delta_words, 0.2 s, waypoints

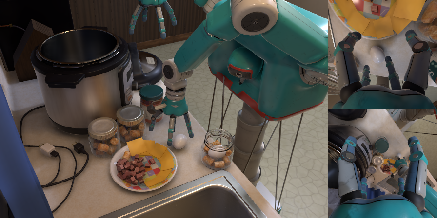R -36 396 942, 0 100 0, 43 0 -90, 126, tips 0 -73 123, 72 0 123, 0 72 123, -72 0 123. L 21 672 762, -7 99 -12, -99 -5 14, 116, tips 0 67 123, 63 0 123, 0 -62 129, -19 0 131. Camera 739, 0 61 79, 100 1 0

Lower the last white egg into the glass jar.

L left 2 down 21 near 3 tipaway 0 open 1t500499500i500500500m500499500r500500500
